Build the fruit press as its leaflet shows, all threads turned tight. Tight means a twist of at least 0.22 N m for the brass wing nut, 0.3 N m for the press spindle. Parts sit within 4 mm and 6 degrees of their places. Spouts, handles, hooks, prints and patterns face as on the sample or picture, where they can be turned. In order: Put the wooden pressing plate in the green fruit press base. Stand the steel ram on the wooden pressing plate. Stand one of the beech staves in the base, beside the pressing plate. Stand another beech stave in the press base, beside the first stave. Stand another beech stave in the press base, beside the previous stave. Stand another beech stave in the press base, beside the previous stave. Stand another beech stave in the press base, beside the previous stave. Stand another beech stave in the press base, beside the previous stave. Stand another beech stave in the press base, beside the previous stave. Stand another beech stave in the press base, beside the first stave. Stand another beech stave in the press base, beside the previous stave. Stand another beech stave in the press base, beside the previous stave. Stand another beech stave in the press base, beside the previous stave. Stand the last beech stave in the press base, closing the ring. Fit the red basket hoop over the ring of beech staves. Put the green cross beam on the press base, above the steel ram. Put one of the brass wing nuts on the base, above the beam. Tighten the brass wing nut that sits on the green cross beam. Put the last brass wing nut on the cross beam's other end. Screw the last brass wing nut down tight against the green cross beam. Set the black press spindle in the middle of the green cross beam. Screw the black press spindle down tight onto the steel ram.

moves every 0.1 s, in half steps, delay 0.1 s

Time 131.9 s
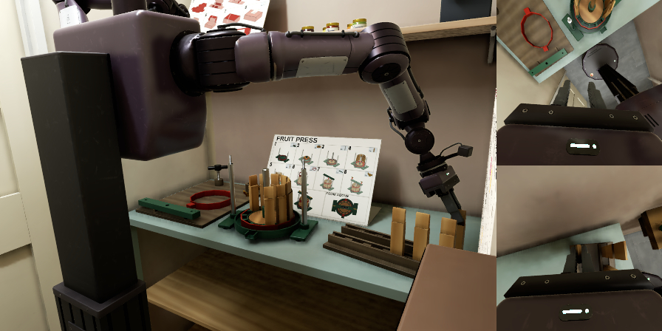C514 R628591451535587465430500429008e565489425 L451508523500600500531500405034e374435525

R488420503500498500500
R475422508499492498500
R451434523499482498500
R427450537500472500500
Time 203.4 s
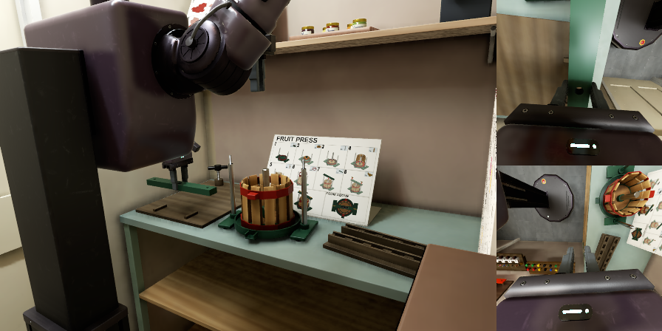C514 R507507465500600500545500589020e539435394 L437588555500600501450500414040e374486532

L544412449502470499500e517470501
L547412450507470496500e521454499
L550416451513470494500e528440497
L557422448516470495500e548430494
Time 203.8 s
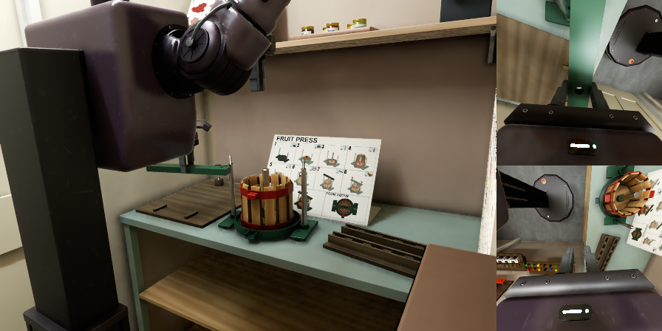C514 R507507465500600500545500589020e539435394 L447570545501600505472505404040e378476532

L563428445517470497500e567428491
L567438445518470498500e586428487
L570452445518472498500e598434480
L558476453513478499500e588452479
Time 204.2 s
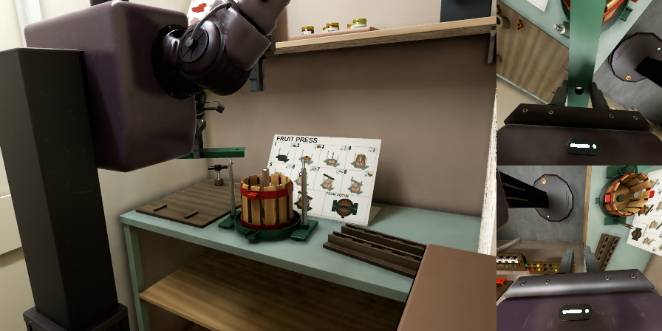C514 R507507465500600500545500589020e539435394 L461556534500598518495518402040e395460529

L539494464506484499500e565476484
L517500482
hold
hold
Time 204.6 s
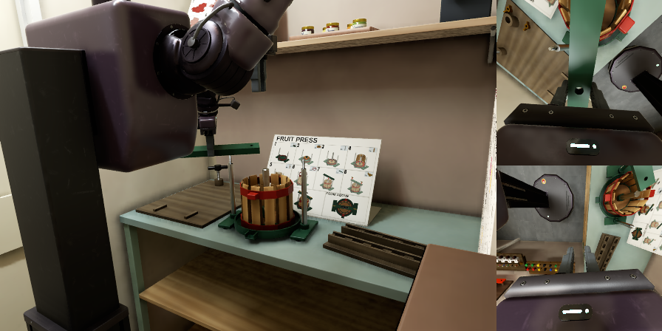C514 R508507464500600500545500589020e539435394 L469556527499597522505522403040e404457527

L494494499500498500500
L498494497
hold
B500500499
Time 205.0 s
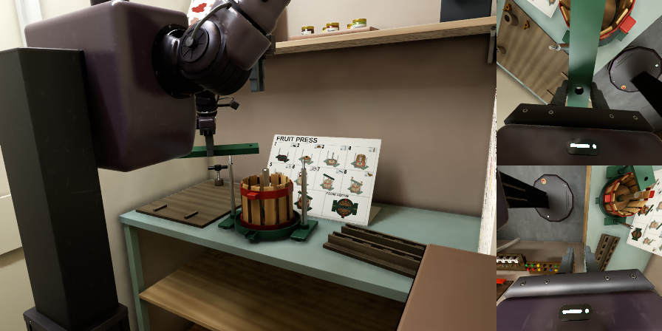C514 R507507465500600500545500590020e539435394 L468556528499598522506522403040e404458527

B502503492
B505509480
B509516465
B513522452
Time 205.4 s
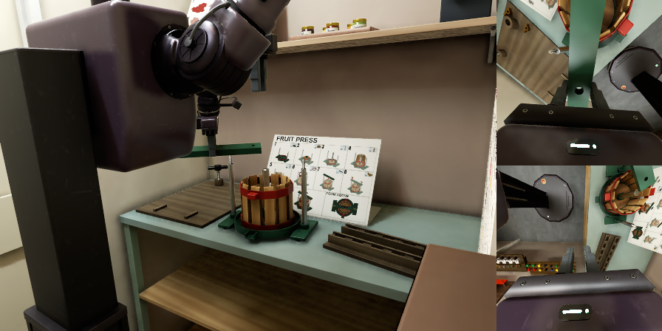C514 R508507463500600501548500588020e535435392 L472555528499597522501522403040e409458532

B516526442
B518529434
B520531429
B520531428
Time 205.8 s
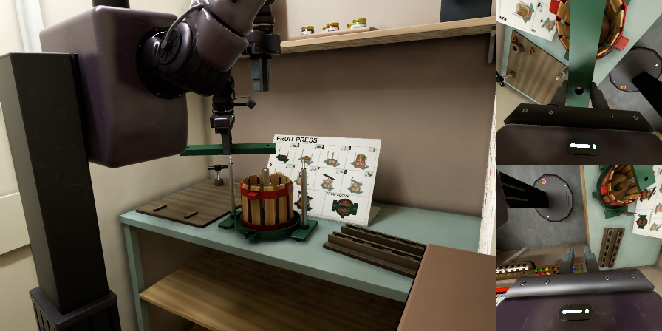C514 R510507462500600500564500577020e523435386 L487556532504598522484522404040e426458548

L498494496 B519530430
B518528435
B516525442
B513520453
